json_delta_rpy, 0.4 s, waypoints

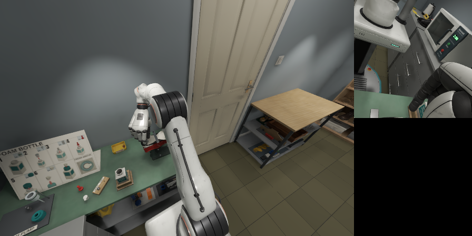R 556 45 225, -6 3 -100, -84 54 7, 19, tips 21 38 177, 21 95 178, 9 62 100, -14 57 91, -31 57 79. Base. Camera 17 116 835, 67 -36 -65, -47 -88 0

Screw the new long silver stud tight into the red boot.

{"arm": {"position": {"x": 0.0, "y": -1.0, "z": 11.2}, "rotation": {"roll": 0.2, "pitch": -0.3, "yaw": 16.6}, "grip": 0.16, "thumb": {"thumb_x": 0.0, "thumb_y": -2.3, "thumb_z": -0.1}, "index": {"index_x": -0.6, "index_y": 1.4, "index_z": -0.1}, "middle": {"middle_x": -0.9, "middle_y": -0.2, "middle_z": 4.2}, "ring": {"ring_x": -0.1, "ring_y": -0.1, "ring_z": 2.8}, "little": {"little_x": 0.0, "little_y": -0.5, "little_z": 2.7}}, "base": {"forward": -0.1, "left": 0.3, "turn_left": 0.1}}
